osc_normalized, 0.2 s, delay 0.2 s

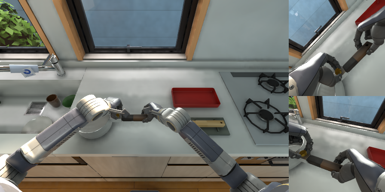R 479 1 63, 0 50 -87, 100 0 0, 22, tips 15 29 125, 23 66 125, 6 66 125, -10 43 56, -22 42 51. L 477 133 90, 0 0 -100, -98 21 0, 16, tips 15 -32 124, 24 -62 125, 7 -64 125, -10 -42 56, -22 -42 51. Base. Camera 110 1 672, 64 0 -77, 0 -100 0

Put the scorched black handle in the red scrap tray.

[0.000, 0.000, 0.000, 0.000, 0.000, 0.000, 0.84, 0.000, 0.000, 0.000, 0.000, 0.000, 0.000, 0.000, 0.000, 0.000, 0.000, 0.000, 0.000, 0.000, 0.000, 0.000, 0.001, -0.003, 0.007, 0.000, 0.001, 0.028, 0.98, 0.000, 0.000, 0.000, 0.000, 0.000, 0.000, 0.000, 0.000, 0.000, 0.000, 0.000, 0.000, 0.000, 0.000, 0.000, 0.000, 0.000, 0.000]
